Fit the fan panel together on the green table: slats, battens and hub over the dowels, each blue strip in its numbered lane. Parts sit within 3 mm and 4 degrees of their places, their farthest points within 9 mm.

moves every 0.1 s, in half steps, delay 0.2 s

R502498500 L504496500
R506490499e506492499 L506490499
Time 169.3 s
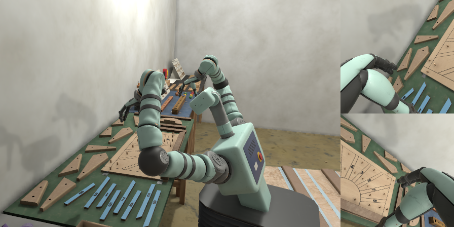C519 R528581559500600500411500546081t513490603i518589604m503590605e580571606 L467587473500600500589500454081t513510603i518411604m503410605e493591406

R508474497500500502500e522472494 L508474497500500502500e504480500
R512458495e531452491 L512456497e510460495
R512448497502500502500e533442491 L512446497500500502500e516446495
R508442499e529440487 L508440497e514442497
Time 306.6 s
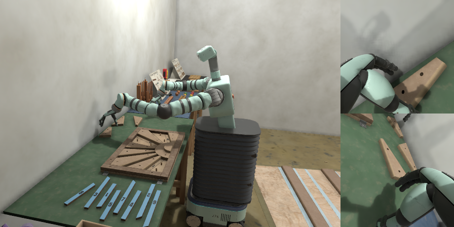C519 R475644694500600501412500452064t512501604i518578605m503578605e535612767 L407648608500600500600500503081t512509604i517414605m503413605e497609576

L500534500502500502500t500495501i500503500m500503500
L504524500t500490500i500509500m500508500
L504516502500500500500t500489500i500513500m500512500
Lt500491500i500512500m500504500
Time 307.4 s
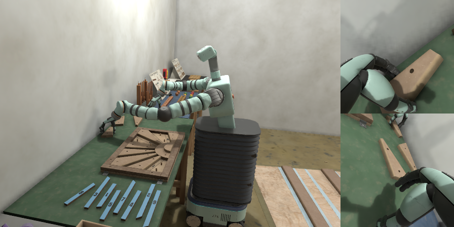C519 R475644694500600501412500452064t512501604i518578605m503578605e535612767 L406658608500600500600500503059t512495605i517429605m503419605e498614578

Lt501490500i500510500m500510500
Lt501481498i500514498m500510499
Li500513498
Lt501480497i500516497m500507499
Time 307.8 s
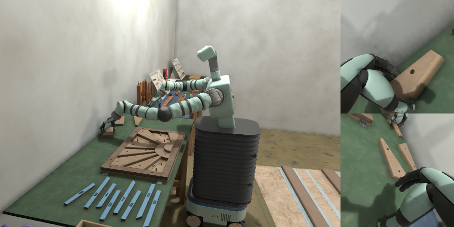C519 R475644694500600501412500452064t512501604i518578605m503578605e535612767 L406658608500600500600500503049t512492605i518432605m503428605e498614578

Lt502480497i500517497m500507499
hold
L504494500t502479497
L502482500i499516497
L504466500
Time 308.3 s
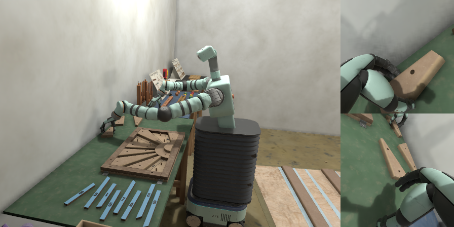C519 R475644694500600501412500452064t512501604i518578605m503578605e535612767 L406658608500600500600500503048t512492605i518433605m503430605e498614578

L510448495
L519438484500502500500
L540444456500506500500
L562460430500508500500
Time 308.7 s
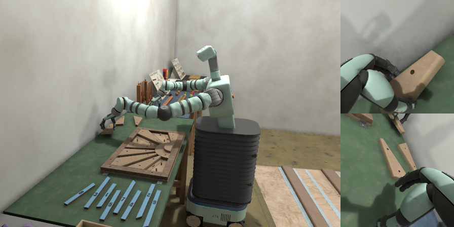C519 R475644694500600501412500452064t512501604i518578605m503578605e535612767 L407650607500600500600500503048t512492605i518433605m503430605e498611576

L573478417500510500500e558486403
L577492413500510498500
L579498413502510498500
L577498413502510498500
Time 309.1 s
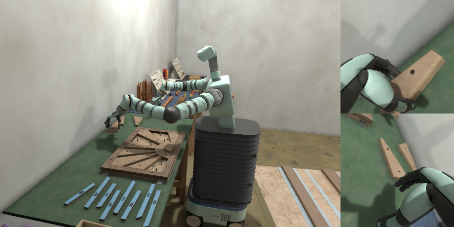C519 R475644694500600501412500452064t512501604i518578605m503578605e535612767 L420644592499600500600501496048t512492605i518433605m503430605e507608558

L577496413500510498500
L577496415500510498500
L571498421500508500500
L564498428500508500500
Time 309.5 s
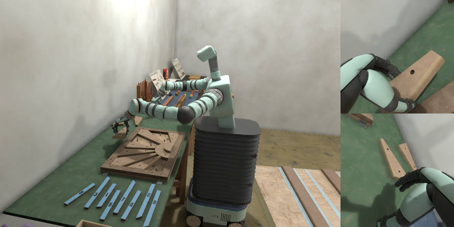C519 R475644694500600501412500452064t512501604i518578605m503578605e535612767 L436644572500600500599500489048t512492605i518433605m503430605e525601539

L560496434500508498500
L557496437500506498500
L557496439500506498500
L557496441500508498500
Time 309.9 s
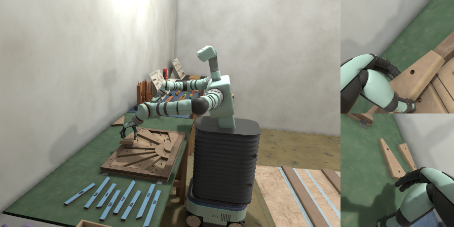C519 R475644694500600501412500452064t512501604i518578605m503578605e535612767 L451644555500600500598500482048t512492605i518433605m503430605e543580532

L562494434500508500500
L566492426500508502500
L564492426500508500500e543492490
L562496434500508498500e543506484
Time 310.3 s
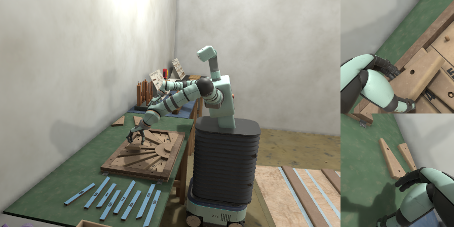C519 R475644694500600501412500452064t512501604i518578605m503578605e535612767 L462644542500600500597500477048t512492605i518433605m503430605e546563537

L561498438500508498500t503479497m500505500e545516482
L561496436500510498500e546526480
L561496436500510498500e547532482
L566500430500510498500e547540482
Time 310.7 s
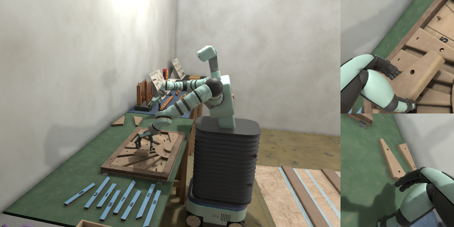C519 R475644694500600501412500452064t512501604i518578605m503578605e535612767 L475644526499600500596501472048t513492605i518433605m503430605e557562534

L571508421500510498500e545548484
L560520434500508500500e529548487
L542530456500506500500e513544491
L522522478e502524496
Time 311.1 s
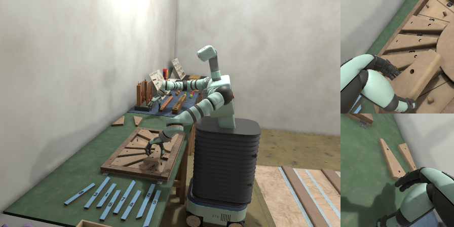C519 R475644694500600501412500452064t512501604i518578605m503578605e535612767 L489645509500600501594501465048t514492605i518433605m503430605e569571530

Le496508498
L502496502
hold
hold
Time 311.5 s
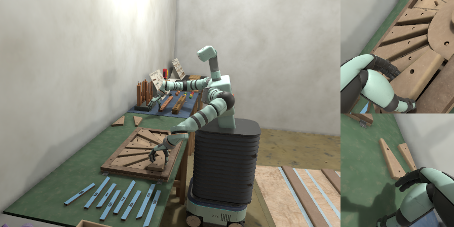C519 R475644694500600501412500452064t512501604i518578605m503578605e535612767 L493650505500600501593500464048t514492605i518433605m503430605e571577529

hold
L502494502
hold
L502494504
hold
Lt500479497i499516497m501505499
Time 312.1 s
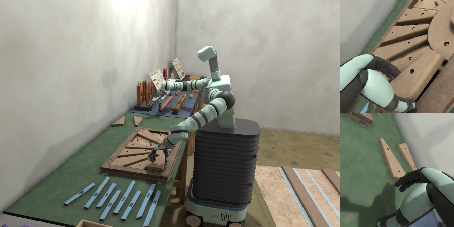C519 R475644694500600501412500452064t512501604i518578605m503578605e535612767 L493650505500600501593500464048t514492605i518433605m503430605e571577529

hold
L500494502498502500500
L500494502494504501500
L500496504494504501500e502506500
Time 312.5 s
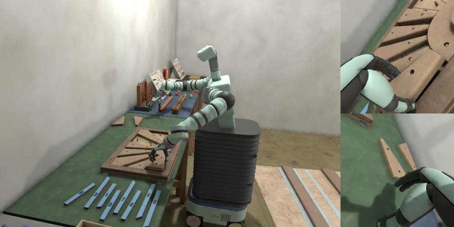C519 R475644694500600501412500452064t512501604i518578605m503578605e535612767 L493650505500600500593500464048t513492605i518433605m504430605e571577529

L502500504e502512498
L502504502e500512498
L502504500e498510498
L504504500e498512498
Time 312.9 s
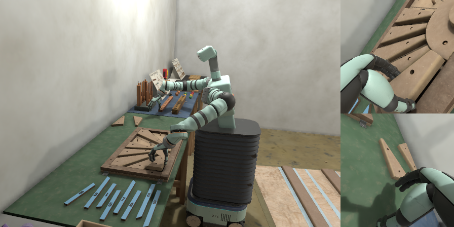C519 R475644694500600501412500452064t512501604i518578605m503578605e535612767 L493650505500600498592499461048t512492605i518433605m504430605e572578529

L504504502
L504504502
hold
L504500502
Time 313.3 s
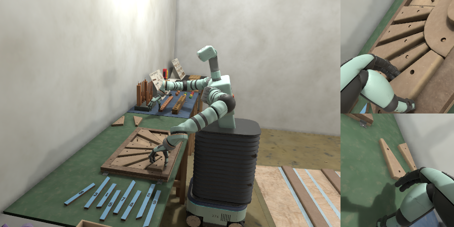C519 R475644694500600501412500452064t512501604i518578605m503578605e535612767 L493652505500600498592499462048t512492605i517433605m504430605e572580528

Lt503479497
hold
Lt502487499i500510499m500503500
L504496502t500498500i500502500m500501500
L504494502500500502500t500501500i500499500m500499500
Lt500502500i500499500m500499500
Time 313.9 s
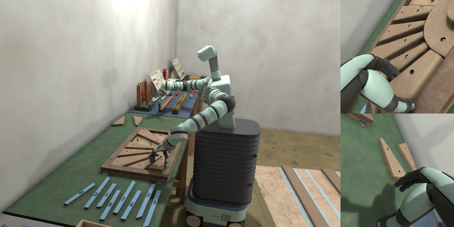C519 R475644694500600501412500452064t512501604i518578605m503578605e535612767 L493652505500600497592499462048t512492605i517433605m504430605e572580528

Lt500502500i500498500m500498500
Lt500502500i500498500m500497500
L502490502t500503500i500494500m500496500
L502474502
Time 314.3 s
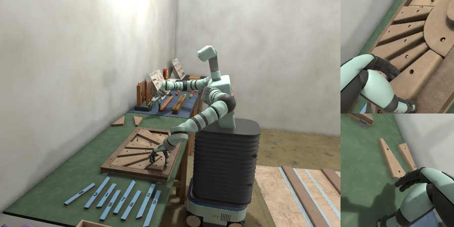C519 R475644694500600501412500452064t512501604i518578605m503578605e535612767 L493652505499600497592500462052t512494605i517430605m504428605e573580528

L494466505500500502500m499499500
L479476514505500508500
L468486521509500511500
L462490521509500513500
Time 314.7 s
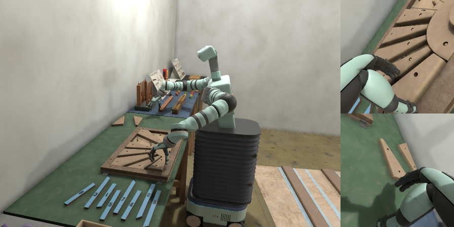C519 R475644694500600501412500452064t512501604i518578605m503578605e535612767 L492647506498600498592501462059t512496605i518425605m504424605e573579529

L468494519507500511500e488522497
L485502511e496524498
L498508504502500504500
L504510502
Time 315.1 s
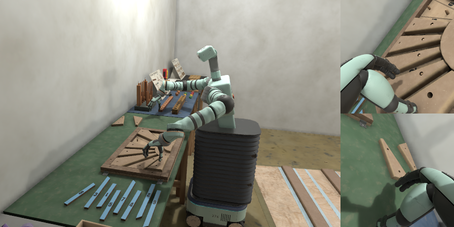C519 R475644694500600501412500452064t512501604i518578605m503578605e535612767 L485647510490599504592510462060t512497605i518424605m503425605e571582528

L504510502e496514498
L502512502e496520498
L502514502e498518500
L504516500t501500500e496512500
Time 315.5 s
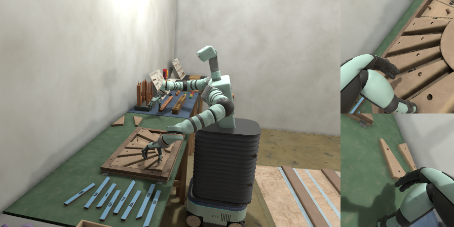C519 R475644694500600501412500452064t512501604i518578605m503578605e535612767 L484649510489599505592512462059t512496605i518424605m503425605e571586528

L502518500e496512500
L502520500e496514500
L504524500e498516500
Lt502497501e502518500
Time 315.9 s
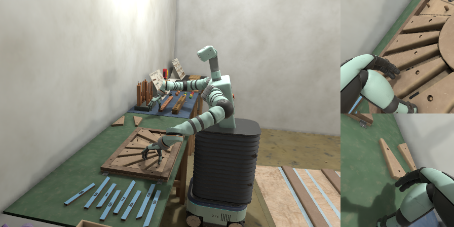C519 R475644694499600500412500452064t512501604i518578605m503578605e535612767 L484651510490599504592511462062t512499604i518424605m503425605e570588528

Lt503496501
Lt504495501
Lt504494501
L502512498503500506500t505494501
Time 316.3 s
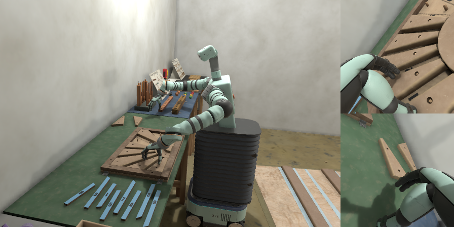C519 R475644695499600500412500452064t512501604i518578605m503578605e535612766 L484651511491600504592510462063t510500604i518424605m503425605e569587528

L492484503t505494501
L472460519503498506500t505498501i500495500m500495500
L442454547502494504500t501509500i500490500m500490500
L420466573500492502500t498513499m500488500
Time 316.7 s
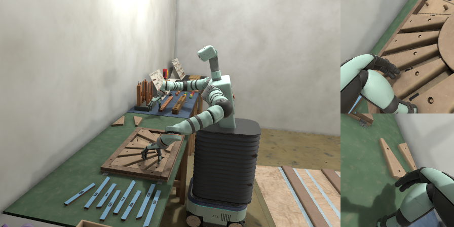C519 R475645694500600501412500452064t512501604i518578605m503578605e535612767 L483651511491600504592509462060t514497605i518424605m503425605e569587528

L411480584498494500500t498511499i500493499
L413492584498494498500
L417496586500492498500
L426496589500492500500
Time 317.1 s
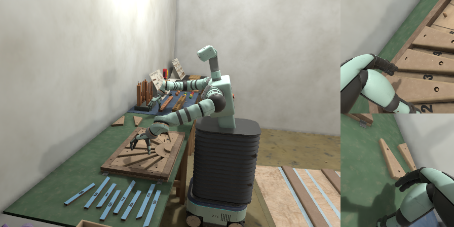C519 R475644694499600501412500452064t512501604i518578605m503578605e535612767 L466644524491600503594510466081t514507604i518414605m503413606e558579529

L432496588500494500500e424484525
L438496590500494500500e428498526
L440500596500494498500
L441496600498494498500
